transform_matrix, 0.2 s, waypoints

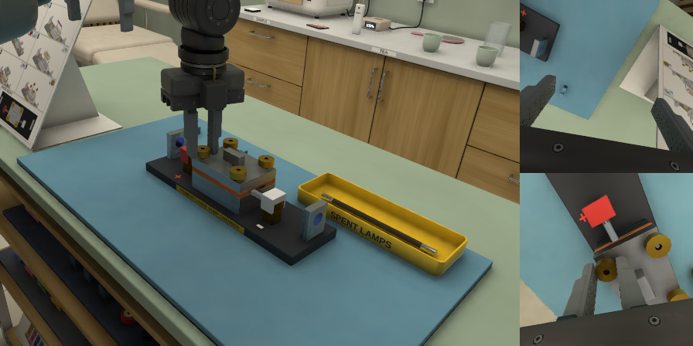R 573 -182 951, 0 0 -100, 87 -50 0, 23. L 626 70 1098, 0 0 -100, 0 100 0, 110. Camera 50 -554 1258, 78 40 -48, 49 -87 7
right matrix: 0.500 0.866 -0.002 0.573 0.866 -0.500 -0.002 -0.182 -0.003 -0.001 -1.000 0.951; gripper: 0.023
left matrix: -1.000 0.000 0.001 0.626 0.000 1.000 -0.001 0.070 -0.001 -0.001 -1.000 1.098; gripper: 0.110

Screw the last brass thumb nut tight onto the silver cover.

right matrix: 0.892 0.453 -0.003 0.573 0.453 -0.892 0.000 -0.181 -0.002 -0.001 -1.000 0.951; gripper: 0.014
left matrix: -1.000 0.001 0.001 0.626 0.001 1.000 -0.001 0.069 -0.001 -0.001 -1.000 1.098
